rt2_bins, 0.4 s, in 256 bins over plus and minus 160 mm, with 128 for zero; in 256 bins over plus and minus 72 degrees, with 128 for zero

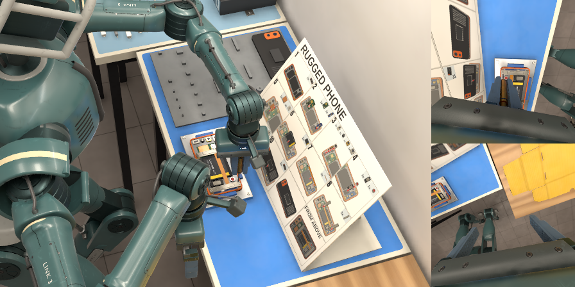R 300 -328 253, 0 0 -100, 0 -100 0, 110. L 449 -59 81, 0 0 -100, -100 4 0, 12. Base. Camera 233 -949 1360, 11 60 -79, 99 -14 2

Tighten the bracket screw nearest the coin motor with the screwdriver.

0 128 128 128 128 128 128 0 128 128 128 128 128 37 255 128 128 128
